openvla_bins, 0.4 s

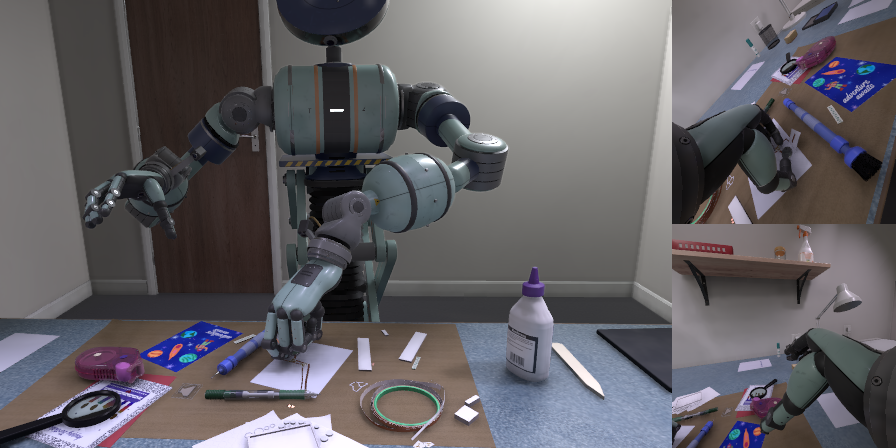R -310 -1 711, 35 77 -53, -57 -27 -77, 96, tips 15 -12 123, 21 106 124, 4 106 125, -13 107 122. L -57 187 650, 2 98 21, 61 -18 77, 13, tips 17 -27 106, 17 -66 108, 6 -43 74, -10 -40 66. Camera 326, -2 -97 -22

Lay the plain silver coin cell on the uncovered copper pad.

128 128 128 128 128 128 255 128 128 128 128 128 128 128 128 128 128 128 128 133 103 128 115 125 143 80 126 139 130 126 118 129 128 128 128 128 128 128
